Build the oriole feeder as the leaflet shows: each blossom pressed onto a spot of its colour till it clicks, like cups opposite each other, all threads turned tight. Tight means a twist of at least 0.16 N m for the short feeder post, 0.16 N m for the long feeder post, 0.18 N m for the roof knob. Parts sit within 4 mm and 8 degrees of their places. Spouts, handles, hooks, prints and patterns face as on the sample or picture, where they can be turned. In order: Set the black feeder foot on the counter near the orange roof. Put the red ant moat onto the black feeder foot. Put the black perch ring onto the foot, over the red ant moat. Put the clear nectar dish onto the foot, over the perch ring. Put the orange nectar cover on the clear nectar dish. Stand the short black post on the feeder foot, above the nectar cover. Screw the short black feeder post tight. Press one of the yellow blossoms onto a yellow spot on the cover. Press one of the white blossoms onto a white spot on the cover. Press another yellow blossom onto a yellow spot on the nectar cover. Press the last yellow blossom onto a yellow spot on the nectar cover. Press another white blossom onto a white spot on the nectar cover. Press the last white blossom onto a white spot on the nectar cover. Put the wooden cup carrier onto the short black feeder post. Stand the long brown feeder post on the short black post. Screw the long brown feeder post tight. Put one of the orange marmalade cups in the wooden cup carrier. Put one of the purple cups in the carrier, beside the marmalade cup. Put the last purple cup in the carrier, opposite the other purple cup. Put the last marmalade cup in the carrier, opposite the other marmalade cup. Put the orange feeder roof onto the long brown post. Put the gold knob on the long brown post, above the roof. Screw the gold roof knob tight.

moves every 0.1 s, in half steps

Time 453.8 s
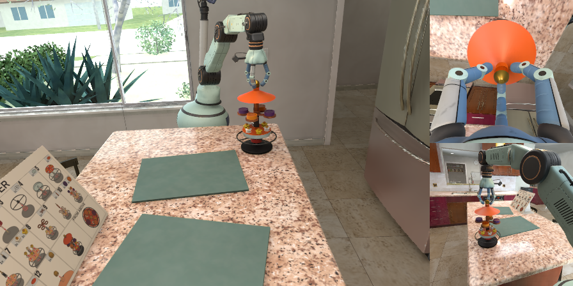C524 R540585595500600501531499595037t500474647i523514646m477514646e512538675

R500500500499404498500
R500500500498440501500
R500500500498480501500
R500500500500496500500
hold
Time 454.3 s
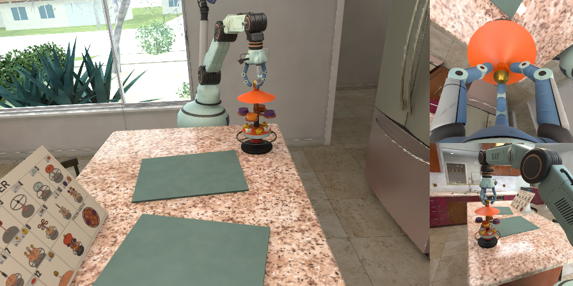C524 R540585595500600500484500599037t500474647i523514646m477514646e512537675

hold
R500500500500502500500t500505500i497498500m503498500
R500500500500504500500
R500500500500508500500t500505500i497498500m503498500
R500500500500516500500t500503500i496498500m503498500
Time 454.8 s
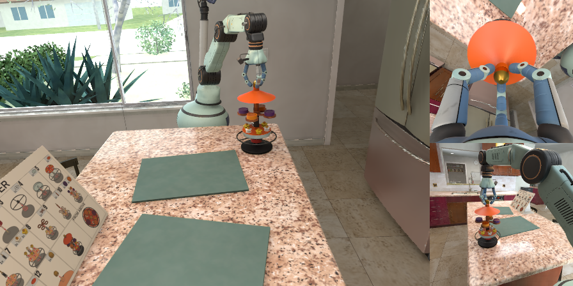C524 R540585595500600500488500599030t500479647i520512646m479512646e512537675

R500500500500548500500i497498500m503498500
R501500502500584500500t500503499i498499499m502499499
R501500502500602500500t500506497i494496497m506496497
R500500500500604500500t500511495i488493494m512493494
R500500500500604500500i488493494m512493494
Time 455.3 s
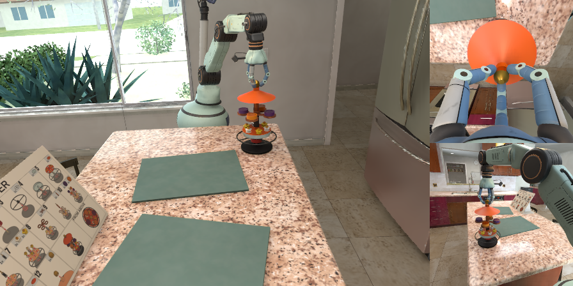C524 R540585595500600500558500582023t500482646i517510645m483511645e512537675

R500498500500604500500t500510496
R500498500500604500500
R500498500500604500500i488494494m510492495
R502498499499604498500
R502500499499604498500
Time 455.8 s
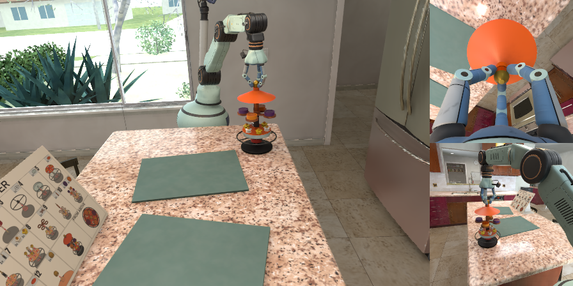C524 R540585595500600500600500498022t500482646i517510645m484510645e512537676

R500500500500604500500
R499500498500604500500t500509496i489494495m509493495
R501500498500604500500
R499500498499604498500
R499500498499604498500i490495496m508493496
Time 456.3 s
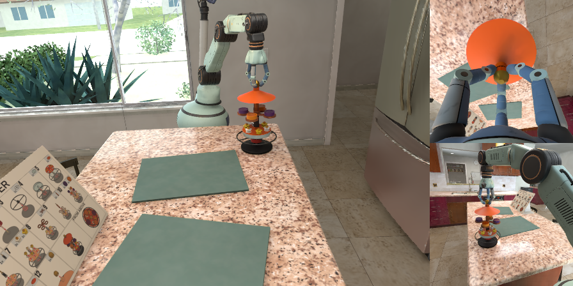C524 R540585595500600500553500415022t500482646i517509645m483510645e512537675

R499500498500604500500
R499500498500604500500t500509497
R499500498500604500500t500508497m508494496
R499500498499604498500
R499500498499604498500t500508497i492496497m507495497
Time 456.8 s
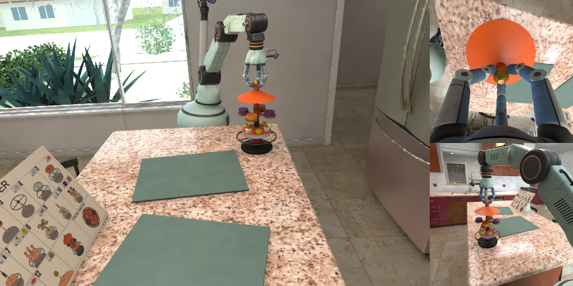C524 R540585595500600500459500409022t500481646i517509646m483510646e512537675

R498500499500604500500t500507497i493497497m506496497
R498500499500606500500t500506497i494497497
R498500499500604500500i495498498m505497498
R498500501500606500500t500505498
R498500501500602500500t500506497i494498497
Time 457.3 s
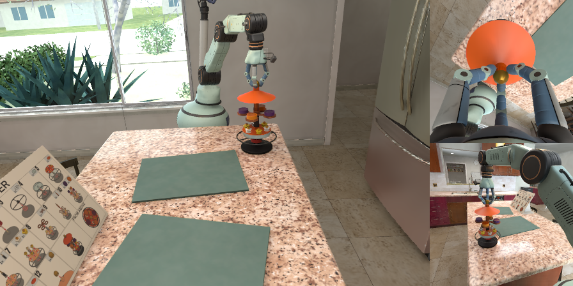C524 R540585595500600500401500484023t500481646i517510646m482510646e512537675

R498500501500604500500t500507497i493497497m506496497
R498500501500606500500
R500500500500602500500t500508497i492496496m508495496
R500500500500602500500
R500500500500596500500t500508497
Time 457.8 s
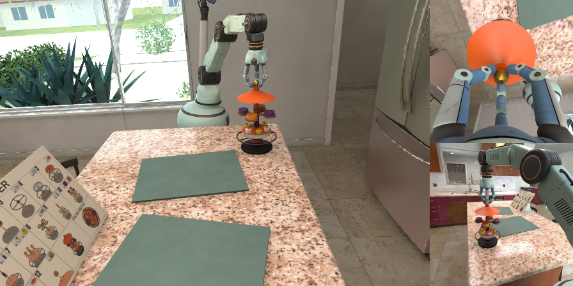C524 R540585595500600501432500573022t500481646i516510646m483510646e512537675

R500500500500562500500
hold
hold
hold
R500500500500498500500t500503499i497498499m504497499
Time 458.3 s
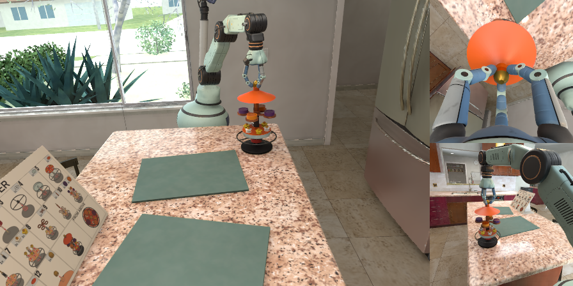C524 R540585595500600501454500589023t500482646i517510646m483510646e512537675

R500500500500496500500t500499500i500499500m501500500
R500500500500494500500t500498500i502501500m498501500
R500500500500484500500t500496500i503502500m496502500
R500500500500450500500t500496500i504502500m496502500
R500500500500416500500t500495500
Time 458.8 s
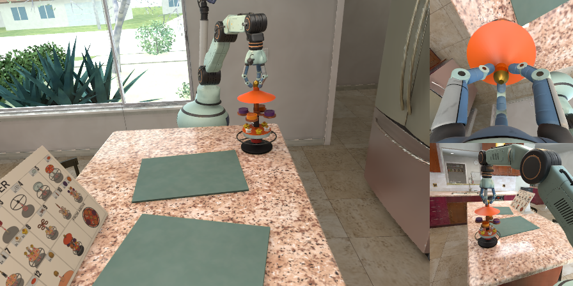C524 R540585595500600501431500572032t500477646i520512646m479512646e512537675

R500500500500400500500
R500500500500396500500i502501500
R500500500500396500500t500499500
R500500500500394500500m499501500
R500500500500396500500
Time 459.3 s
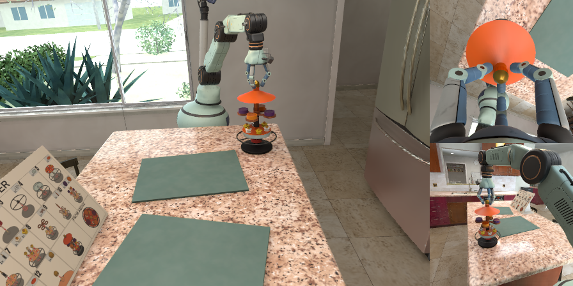C524 R540585595500600501402500483036t500474646i523513646m477513646e512537675

R500500500500396500500
R500500500500398500500
R500500500500396500500
R500500500500396500500
R500500500500396500500
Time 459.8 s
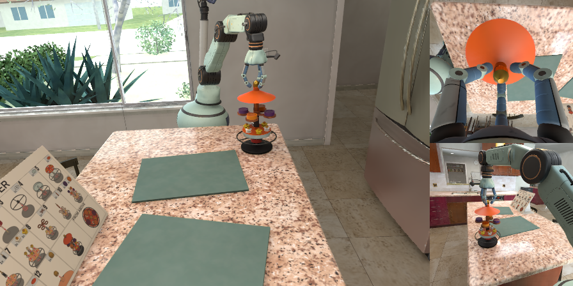C524 R540585595500600500459500409037t500474646i523513646m477514646e512537675

R500500500500396500500
R500500500500396500500
R500500500500396500500
R500500500500396500500
R500500500500396500500
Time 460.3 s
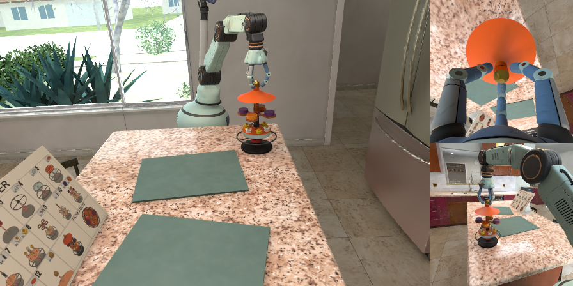C524 R540585595500600500554500416037t500474646i523513646m477514646e512537675

R500500500500396500500
R500500500501396502500
R500500500501396502500
R500500500500396500500
R500500500500396500500
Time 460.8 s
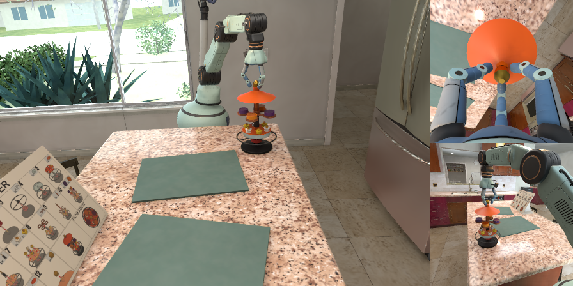C524 R540585595500600501600500498037t500474646i523513646m477514646e512538675

R500500500500396500500
R500500500500396500500
R500500500500396500500
R500500500500396500500
R500500500500396500500
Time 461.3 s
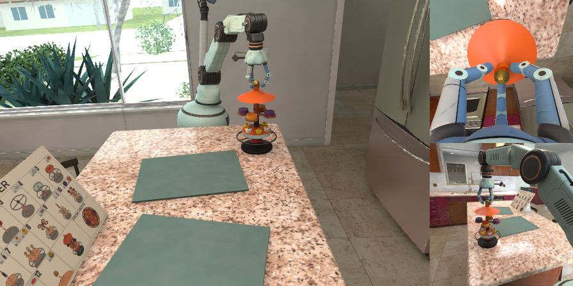C524 R540585595500600501557499582037t500474646i523513646m477514646e512538675

R500500500500394500500
R500500500500396500500
R500500500500402500500
R500500500500440500500
R500500500499478498500
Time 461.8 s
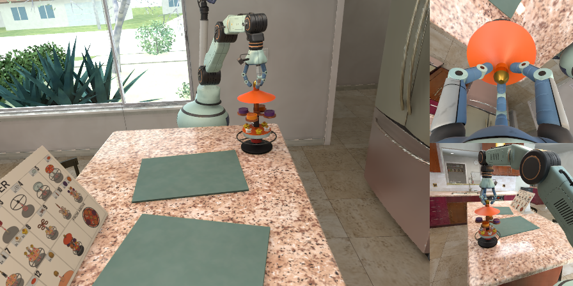C524 R540585595500600501485499599037t500474646i523513646m477514646e512538675

hold
R500500500
Rt500505500i497498500m504498500
R500500500500502500500
R500500500500504500500t500505500m504498500
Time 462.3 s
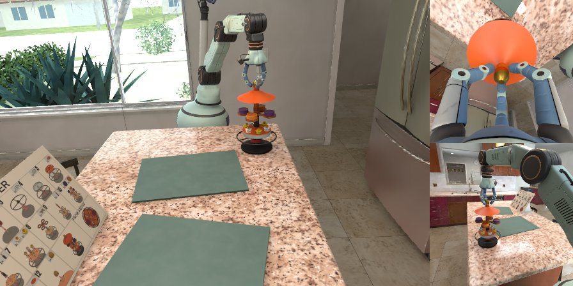C524 R540585595501600501485499599030t500478646i520512646m480512646e512537675

R500500500500508500500t500503500i497498500m504498500
R500500500500516500500t500501500i499499500m501499500
R500500500501548502500t500505498i494497498m506496497
R501500502501584502500t500507497i491495496m509494496
R501500502500600500500t500506498i494496497m507496497
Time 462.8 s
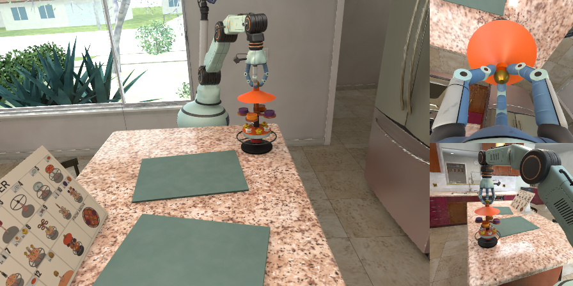C524 R540585595500600501531499595023t500481646i517509645m483510646e512538675

R500500500499604498500t500506498i493497497m507495497
R500500500500604500500t500507497i492497496m508495496
R501500502500604500500t500508496i490496495m509493495
R501500502500604500500t500509496i489495495m510493495
R500500500500606500500
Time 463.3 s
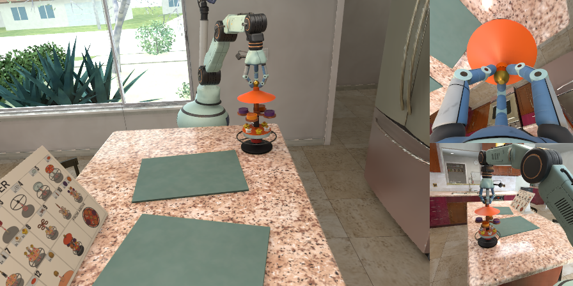C524 R540585595500600500596500527022t500481646i517509645m483510645e512537676

R502500499500604500500
R502500499500604500500
R502500499500604500500m510493495
R502500499500604500500
R502500499499604498500
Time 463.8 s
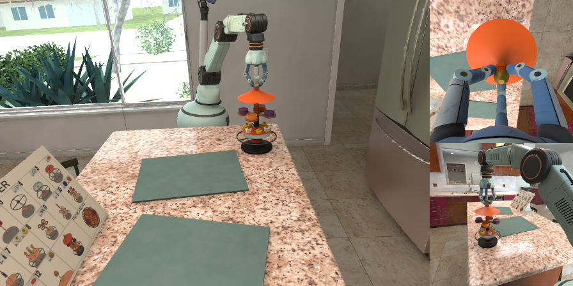C524 R540585595500600500576501435022t500481646i517509645m483510645e512537676

R499500498499606498500
R499500498500604500500
R501500498500606500500
R499500498500604500500
R499500498499602498500
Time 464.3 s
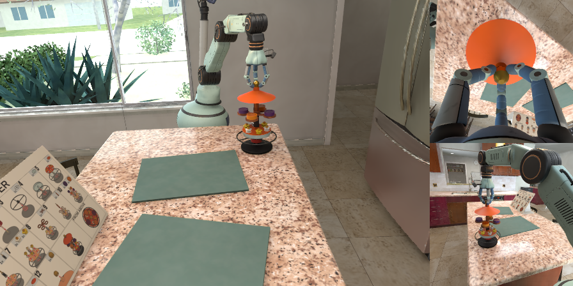C524 R540585595500600500488500401022t500481646i517509645m483510645e512537675

R499500498499604498500
R499500498500606500500
R499500498500604500500
R499500498500604500500i490497496m510493495
R499500498500604500500
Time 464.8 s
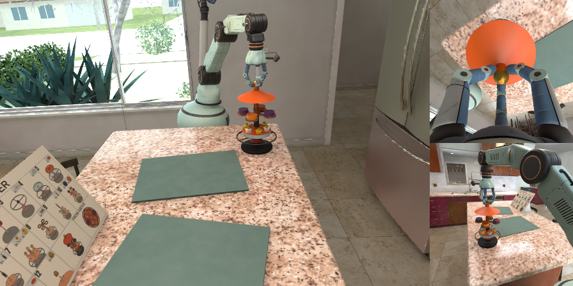C524 R540585595500600501410500456022t500481646i516509645m483510646e512537675

R500500500500604500500
R498500501500604500500
R498500501500606500500
R498500501500606500500
R498500501500602500500
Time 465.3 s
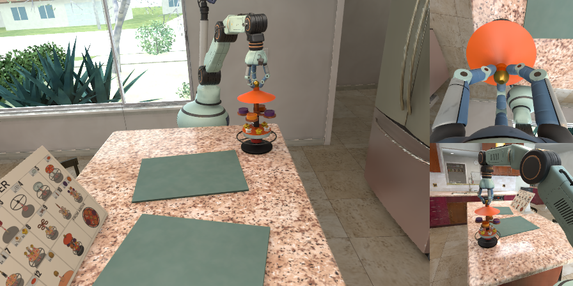C524 R540585595500600501413500550022t500481646i516509645m483510646e512537675

R500500500500604500500
R500500500500598500500
R500500500500562500500
hold
hold
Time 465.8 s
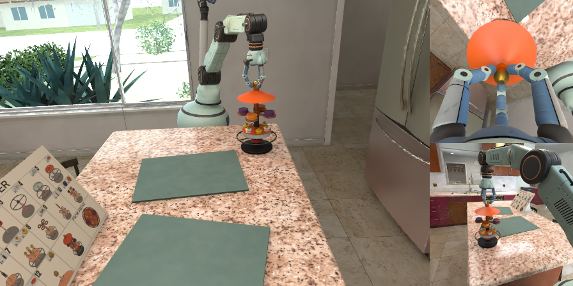C524 R540585595500600501454499589022t500481646i516509645m483510646e512538675

R500500500500500500500
hold
Rt500506498i493497497m507495497
R500500500500498500500t500502499i498499499m502498499
R500500500500496500500t500499500i501501500m499500500
R500500500500494500500t500497500i503502500m497502500
R500500500500484500500t500496500i504502500m496502500
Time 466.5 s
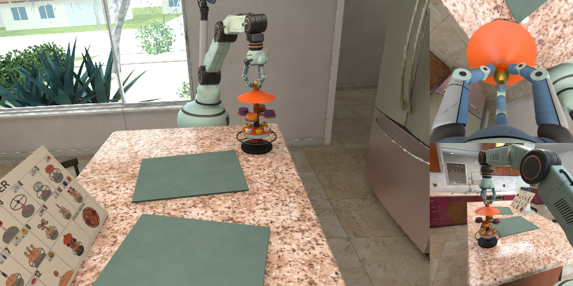C524 R540585595500600501450499587027t500479646i518511645m481511646e512538675

R500500500500450500500m497502500
R500500500500416500500t500497500
R500500500500400500500t500497500i502501501m499501500
R500500500500398500500i502501501m499501500
R500500500500396500500i502501501
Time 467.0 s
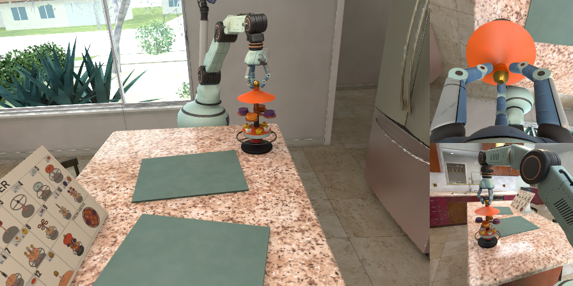C524 R540585595500600501403500523035t500474646i522512646m478513646e512538675

R500500500500396500500
R500500500500394500500i501501500
R501500502500396500500
R501500502500396500500
R500500500500394500500
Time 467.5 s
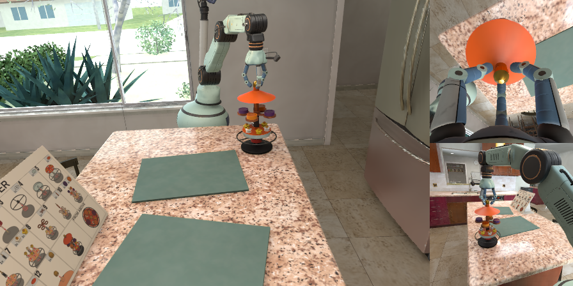C524 R540585595500600501427500431036t500474646i523513646m478513646e512537675

R500500500500394500500
R500500500500396500500
R500498500500396500500
R500498500500396500500
R500500500500396500500
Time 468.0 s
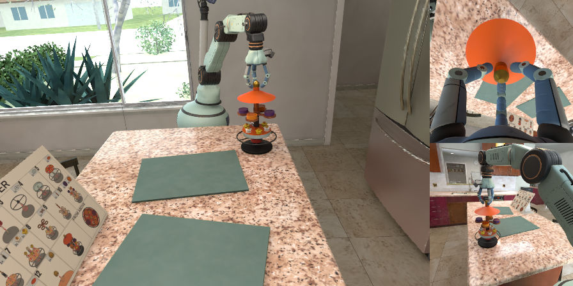C524 R540585595500600500517500401036t500474646i523513646m478513646e512537675

R500500500500394500500
R500500500500394500500
R500500500500396500500
R500500500500398500500
R500500500501398502500
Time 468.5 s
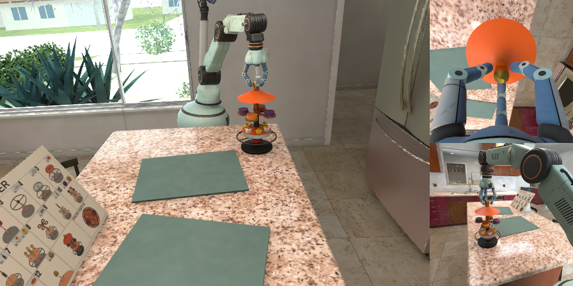C524 R540585595500600500591500459036t500474646i523513646m478513646e512537675

R500500500501396502500
R500500500500396500500
R500500500500396500500
R500500500500396500500
R500500500500396500500
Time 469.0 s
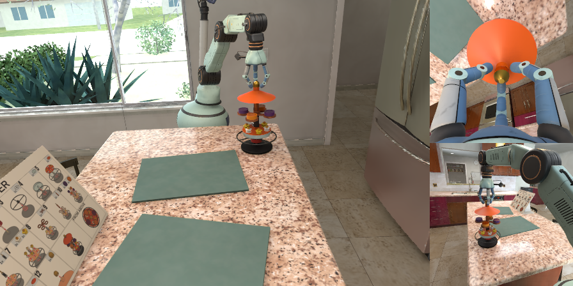C524 R540585595500600501584500554036t500474646i523513646m478513646e512537675

R500500500500396500500
R500500500500396500500
R500500500500396500500
R500500500500396500500
R500500500498404501500
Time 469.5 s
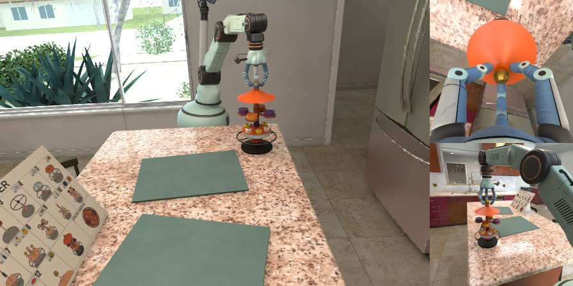C524 R540585595500600501503499600036t500474646i523513646m478513646e512538675

R500500500498440501500
R501498502500478500500
hold
hold
R500500500500502500500t500504500i496498500m503498500
R500500500500504500500
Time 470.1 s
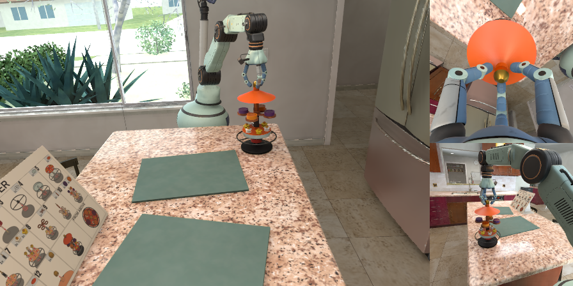C524 R540585595500600500485500599035t500475646i523513646m478513646e512537675

R500500500500506500500t500504500i496498500
R500500500500514500500t500503500i496498500m503498500
R500500500500548500500t500501499i498498499
R500500500500580500500t500505498i493496497m507496497
R500500500500594500500t500501500i498499499m502499499
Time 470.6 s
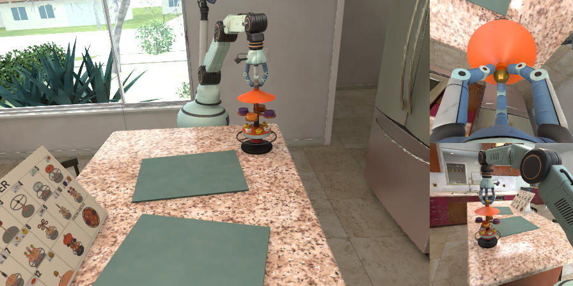C524 R540585595500600500520500598025t500479646i517510646m482510646e512537675

R500500500500598500500t500505499i493497498m505497498
R500500500500600500500t500509497i489494495m510494495
R502502499500598500500t500510496i487493494m512493494
R502500499500596500500
R502500499499598498500m510494495
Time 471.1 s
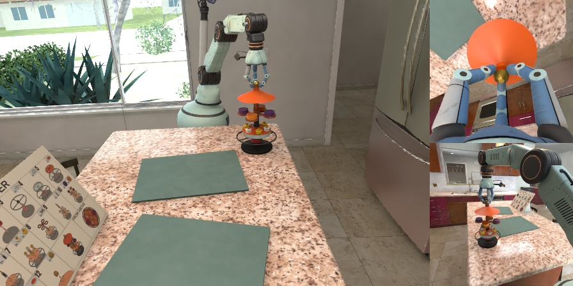C524 R540585595500600500590500543022t500481646i517509646m484510645e512537675

R502500499499600498500
R500500500500598500500
R502500499500598500500
R502500499500598500500
R502500499499598498500
